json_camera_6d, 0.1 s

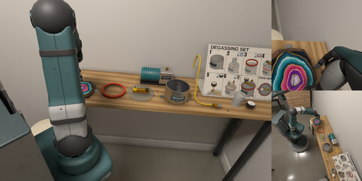R -315 -80 955, 17 81 56, -50 -42 76, 33, tips 15 13 125, 15 80 125, 7 43 74. Camera 610, 6 -80 -59
{"arm": {"position": [-0.315, -0.080, 0.955], "rotation": [-0.850, 0.404, -0.338, -0.500, -0.416, 0.760], "gripper": 0.033, "thumb": [0.015, 0.013, 0.125], "index": [0.015, 0.080, 0.125], "middle": [0.007, 0.043, 0.074]}}

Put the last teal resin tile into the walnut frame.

{"arm": {"position": [-0.276, -0.083, 0.934], "rotation": [-0.726, 0.573, -0.381, -0.623, -0.312, 0.717], "gripper": 0.034, "thumb": [0.015, 0.013, 0.125], "index": [0.015, 0.080, 0.125], "middle": [0.007, 0.043, 0.074]}}
